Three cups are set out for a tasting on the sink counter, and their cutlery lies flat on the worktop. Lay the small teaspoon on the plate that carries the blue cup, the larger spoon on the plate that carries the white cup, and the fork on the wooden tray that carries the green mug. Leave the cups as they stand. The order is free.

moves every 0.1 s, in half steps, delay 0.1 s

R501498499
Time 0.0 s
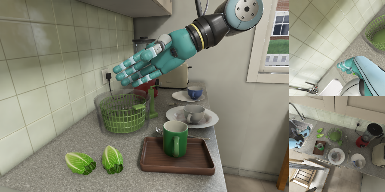C519 R494513335428530437447535577096t515488623i521606624m504606625r487607622l472604602e590407353

Rm500498500
Ri498500500m500481499r500489501l500498501
Ri496500500m500456485r500458494l502476507
Ri495500500m502444462r502436467l506446496
Rm502457456r503448447l507438468
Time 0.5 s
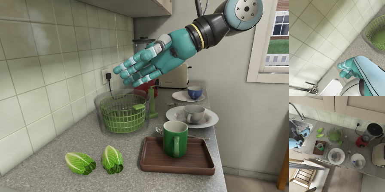C519 R494513335428530437447535577087t515488623i518605624m504574618r487579621l473590608e590407353

Ri498500500m502481468r502475456l504461454
Rl502488462
Rm500499494
Ri499500500m500500495r500501495l501500494
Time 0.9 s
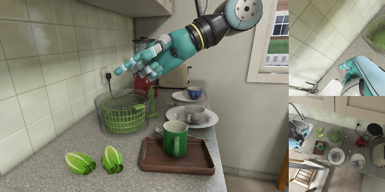C519 R494513335428530437447535577072t515488623i516605624m506544579r490539571l478539563e590407353

R503498500t500503501i499496501
R506500503t500507501i500493501
R506500506t500510501i500490501
Rt500511500i500490500
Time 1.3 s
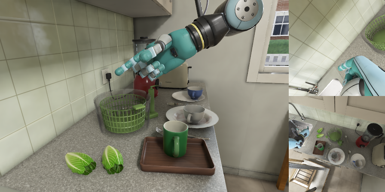C519 R494513335428530437447535577064t515493624i515599625m506544574r490540567l479539560e590407353

Rt500510500i500490500
R503498500t500510500i500490500
Rt500511500i500489500
Rt500512500i500489500
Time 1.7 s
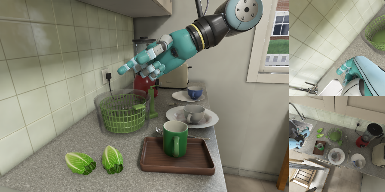C519 R494513336428530437447535577045t515505624i515586625m506544574r490540567l479539560e591407354

Rt500512500i500489500
Rt500511500i500489500
Rt500509500i500489500
R503496497t500508500i500490500
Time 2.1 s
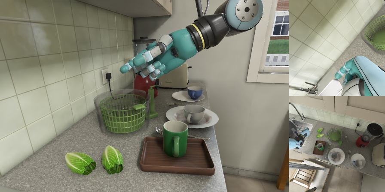C519 R494513336428530437447535577024t515519624i515573625m506543574r490540567l479539560e591407354

Rt500508500i500496500
Rt500503500i500496500
Rt500503500i500498500
Rt500503499i500496499r500500499
Rt501512497i502488497m500500498r500500497l500501498
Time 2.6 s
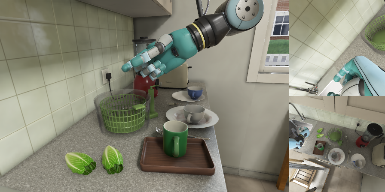C519 R495513335428530437447535577013t515526624i515566625m506543574r490540567l479539560e591407354

Rt499500500i499500500m501500500r500500499l500501500
Rt500505499i500496499m500500499r500500499l500500499
R501498501501502501500t499495502i498506502m500500501r500500501l500500501
R502498510502506504500e502506513
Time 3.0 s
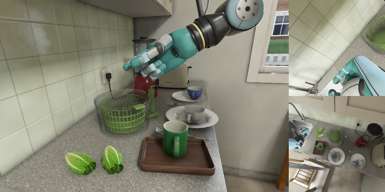C519 R495513335428530437447535577006t515531623i516561624m507543573r490540565l479540559e591407354

R501496523504512507500e504512525
R501494540506518511500t500499500i500502500e508518544
R503494555510526512500e513524556
R509494575514536511500e519530570
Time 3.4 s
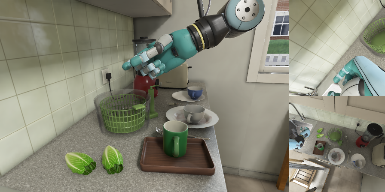C519 R494513339424528441450532580010t515529625i515564626m506544574r490540566l478539559e591408357

R521496594517546508500e525536581
R534500612521554501500e534542592
R551506623525560491500e542544598
R570514630525562480500e552546599
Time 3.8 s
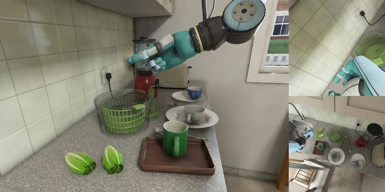C519 R496512353412528462467523592010t515529624i515564625m506544574r490540566l478539559e595413369

R588520628525562468500e559546597
R604524620520560458500e565546594
R613526604516554449500e569544587
R618526584510546446500e569540579
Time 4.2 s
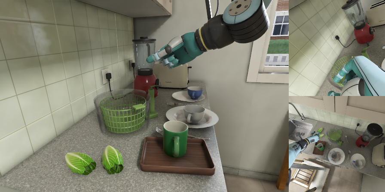C519 R507515375410544497502511599010t515529624i515565625m506544574r490540566l478539559e603420384

R615524565504538446500e566536568
R603518548500530450500e558530555
R584514533497522459500e548524543
R561508520496514469500e535516527
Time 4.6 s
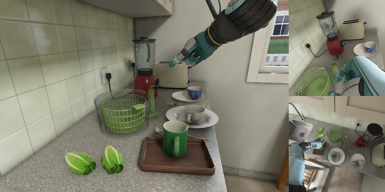C519 R526520389428567518527503596010t515529624i515565625m506544574r490540566l478539559e614426396

R538504509e522508515
R520502502498504490500e509508508
Re503504503
hold
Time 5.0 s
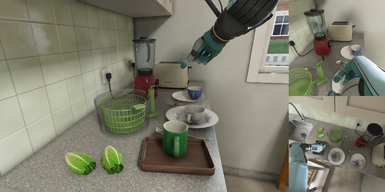C519 R534522392439576521533500594010t515529624i515565625m506544574r490540566l478539559e618428400

hold
hold
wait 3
R500504500e496496493
R500514500e490494485
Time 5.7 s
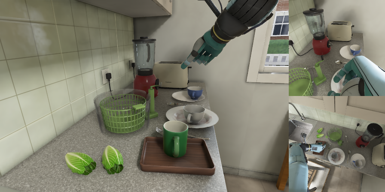C519 R534522392440577521534500594010t515529624i515565625m506544574r490540566l478539559e618428400

R500526500e487498479
R501540499e485510478
R503554500e484524479
R501566499e480536481
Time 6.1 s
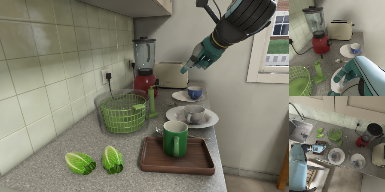C519 R534527392439577521534500594010t515529624i515565625m506544574r490540566l478539559e616428397

R501570499e480542484
R501566499e483544486
R501560499e487544490
R501554499e491542492
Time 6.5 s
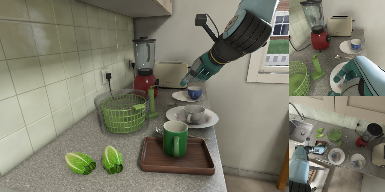C519 R534538392439577521534500594010t515529624i515565625m506544574r490540566l478539559e613434394

R501554499e491544492
R501554499e491544492
R501556499e490546493
R501554499e491544492
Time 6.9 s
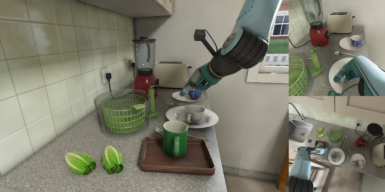C519 R534547392439577521534500594010t515529624i515565625m506544574r490540566l478539559e612441393

R501554499e491546492
R501554499e493546493
R501556499e490548493
R500554497e491546492
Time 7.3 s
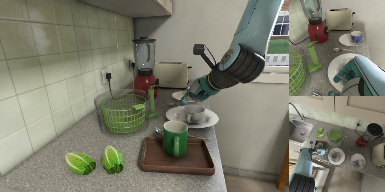C519 R534556392439577521534500594010t515529624i515565625m506544574r490540566l478539559e611448392

R501554499e490546490
R500552497e493544490
R501552496e491544489
R501550496e491540486
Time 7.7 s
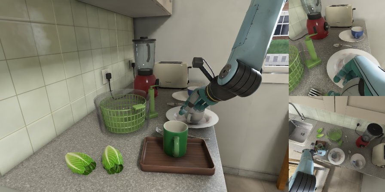C519 R534565392439577521533500594010t515529624i515565625m506544574r490540566l478539559e609456391

R501542499e495534485
R500530497e497522480
Re498510482
hold
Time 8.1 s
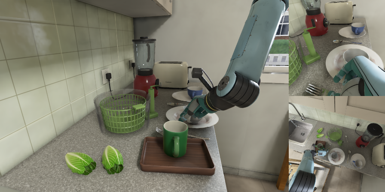C519 R534571392439577521533500594010t515529624i515565625m506544574r490540566l478539559e608461388

hold
hold
hold
R499506499
R496516502500500497500
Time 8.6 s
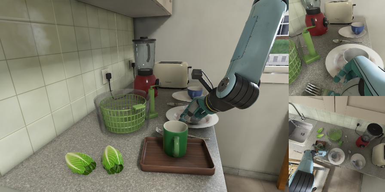C519 R534572392440577521534500594010t515529624i515565625m506544574r490540566l478539559e608461387

R492530503498500493500
R487544507497500492500
R485558510495500490500
R485566510495500490500
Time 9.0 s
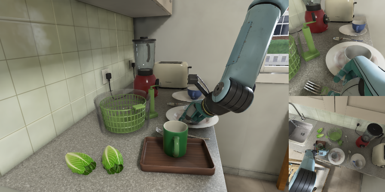C519 R533577392442579521534500594010t515529624i515565625m506544574r490540566l478539559e606464388

R486562506497500492500
R490552505
R496538502
R500528500
